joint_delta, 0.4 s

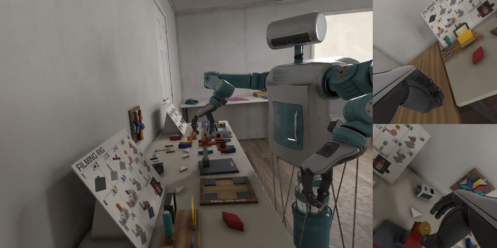R joints 107 40 -101 128 57 -97 113, 462 -170 189, 2 0 -100, 90 -43 2, 46, tips 15 16 124, 24 77 125, 6 78 126. L joints 54 106 -62 118 76 -36 26, 407 482 154, 0 1 -100, -100 -1 0, 0, tips 14 -44 124, 24 -51 125, 6 -53 125. Torso joints 289. Base. Camera 797 906 454, -22 -96 -19, -97 24 -8

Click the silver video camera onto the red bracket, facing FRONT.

R515536516385507619296531t500484500i500516500m500516500 L498497497498496502502500t501497499i500502500m500502500 T502 B500500500
